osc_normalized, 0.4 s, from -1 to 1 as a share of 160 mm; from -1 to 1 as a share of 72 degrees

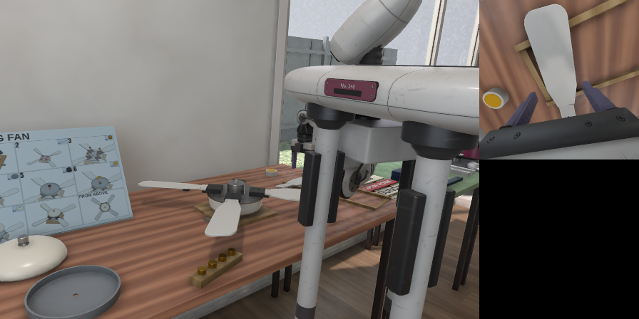R 726 -214 74, -1 0 -100, -96 -27 1, 87. Base. Camera -510 637 490, 88 -39 -25, -40 -92 4

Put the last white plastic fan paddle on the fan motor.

[-0.010, 0.001, -0.041, 0.000, 0.000, 0.000, -0.59, 0.000, 0.000, 0.000]
